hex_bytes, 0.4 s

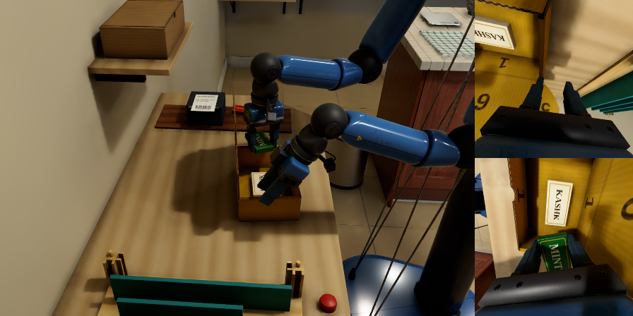R 67 649 994, 0 100 1, -95 0 -32, 53. L 63 636 774, -56 83 -2, 3 0 -100, 40. Base. Camera 755, 0 57 82, 100 0 0

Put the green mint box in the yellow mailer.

AFC8E580E80E802AFC76480080080080080080091D800800800
